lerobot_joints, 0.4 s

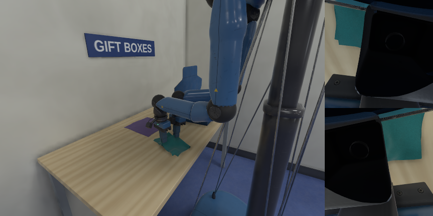R joints -45 0 91 2 -87 -26, 339 56 45, 3 8 -100, 95 -32 0, 4. L joints -10 -9 100 5 -92 -98, 368 143 44, -3 -8 -100, -95 32 0, 2. Torso joints 797. Base. Camera -65 743 471, 56 -77 -31, -82 -57 -4
{"right_j1.pos": -45.1, "right_j2.pos": 0.5, "right_j3.pos": 90.5, "right_j4.pos": 2.3, "right_j5.pos": -86.6, "right_j6.pos": -26.4, "right_grip.pos": 4, "left_j1.pos": -10.4, "left_j2.pos": -9.0, "left_j3.pos": 100.3, "left_j4.pos": 5.0, "left_j5.pos": -91.9, "left_j6.pos": -98.2, "left_grip.pos": 3, "t1.pos": 797.1, "forward.pos": 0.0, "left.pos": 0.0, "turn_left.pos": 0.0}

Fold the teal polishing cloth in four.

{"right_j1.pos": -45.1, "right_j2.pos": 0.5, "right_j3.pos": 90.5, "right_j4.pos": 2.3, "right_j5.pos": -86.6, "right_j6.pos": -26.3, "right_grip.pos": 6, "left_j1.pos": -10.4, "left_j2.pos": -8.9, "left_j3.pos": 99.6, "left_j4.pos": 5.0, "left_j5.pos": -91.3, "left_j6.pos": -98.3, "left_grip.pos": 45, "t1.pos": 797.1, "forward.pos": -0.1, "left.pos": 0.0, "turn_left.pos": 0.0}
